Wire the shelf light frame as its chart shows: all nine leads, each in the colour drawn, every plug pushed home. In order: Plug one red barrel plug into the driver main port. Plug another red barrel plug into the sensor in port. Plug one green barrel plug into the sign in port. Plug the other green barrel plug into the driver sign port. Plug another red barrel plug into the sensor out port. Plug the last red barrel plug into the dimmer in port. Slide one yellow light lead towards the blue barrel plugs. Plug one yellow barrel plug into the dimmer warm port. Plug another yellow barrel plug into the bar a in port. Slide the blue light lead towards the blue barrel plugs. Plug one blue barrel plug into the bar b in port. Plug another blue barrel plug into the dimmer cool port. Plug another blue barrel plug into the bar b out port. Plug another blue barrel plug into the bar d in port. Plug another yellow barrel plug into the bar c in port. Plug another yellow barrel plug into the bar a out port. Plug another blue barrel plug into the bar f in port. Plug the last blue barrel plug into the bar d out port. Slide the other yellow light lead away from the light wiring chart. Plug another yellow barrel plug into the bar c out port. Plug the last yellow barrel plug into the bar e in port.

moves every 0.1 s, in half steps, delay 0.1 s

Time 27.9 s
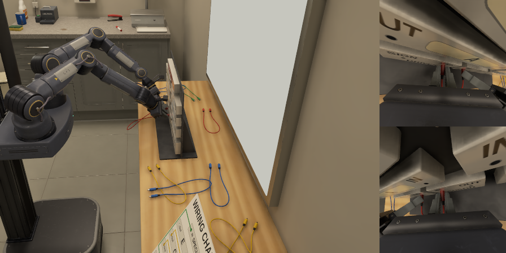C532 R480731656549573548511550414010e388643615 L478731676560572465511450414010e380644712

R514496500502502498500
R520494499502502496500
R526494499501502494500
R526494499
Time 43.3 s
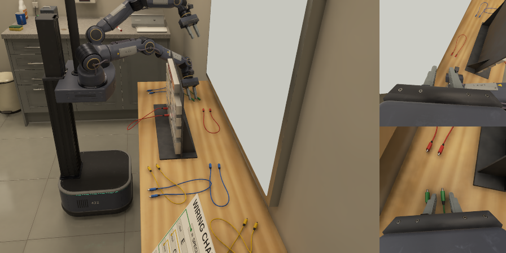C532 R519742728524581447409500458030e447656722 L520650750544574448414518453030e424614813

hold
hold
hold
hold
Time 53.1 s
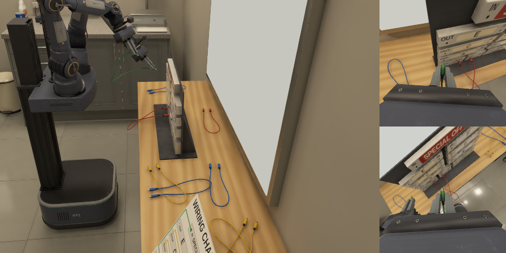C532 R438650665547587486455510411010e361578621 L457684705568571482474500403010e371581727

B479480500
B491491500
hold
hold
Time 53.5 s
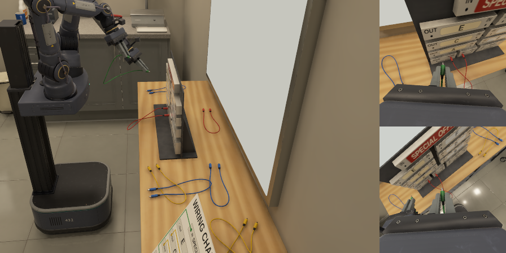C532 R431650657547587486455510411010e353578611 L451684698568571482474501403010e363581717

hold
L496498498500502500500
hold
hold
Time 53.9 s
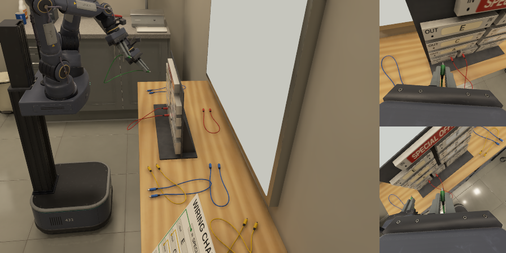C532 R432650658547587486455510411010e353578611 L451684698568571481473500404010e363581718

hold
hold
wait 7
R511504509498490498500
R528512520494480497500 L498502500
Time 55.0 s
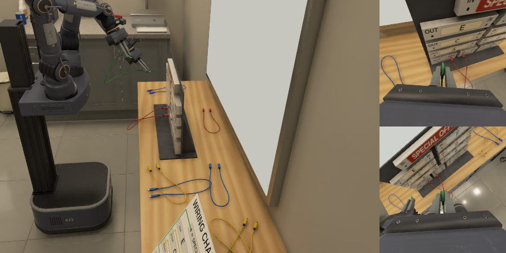C532 R432650658547587486455510411010e353578611 L451684698568571481473500404010e364581718

R548520532493466495500 L500520500500494500500
R565526544491454493500 L502544498500486500500
R574530550489450493500 L503574494500478500500
R578532550489448491500 L503600490500470498500
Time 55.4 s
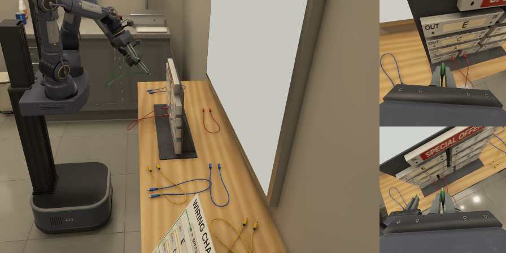C532 R442654664552585493477506403010e358576618 L452689698568572484478500402010e366584711

R575532542493456491500 L505612493500466498500
R570532533497468492500 L507614493500466498500
R564532524499482496500 L515606494500472500500
R557530515500492498500 L527592497500478500500
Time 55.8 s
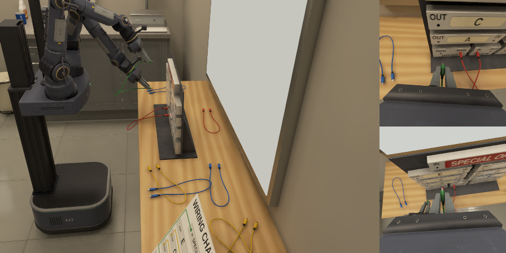C532 R458662673557582505509500400010e369577629 L453712696570571501501500400010e371605682

R545520510 L540570503500486500500
R532512506 L550548506
R524504505 L543528507
R520502504 L533514506
